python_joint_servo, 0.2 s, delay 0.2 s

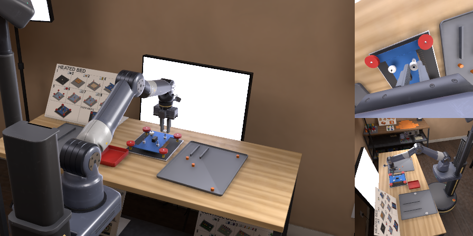R joints 3 68 37 0 76 0, 704 -38 82, 0 0 -100, -7 -100 0, 22. Torso joints 499. Base. Camera -966 -744 976, 85 33 -42, 37 -93 3
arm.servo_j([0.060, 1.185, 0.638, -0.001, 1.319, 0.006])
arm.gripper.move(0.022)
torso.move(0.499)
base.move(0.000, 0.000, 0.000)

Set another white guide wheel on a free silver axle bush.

arm.servo_j([0.059, 1.192, 0.645, -0.001, 1.306, 0.007])
arm.gripper.move(0.000)
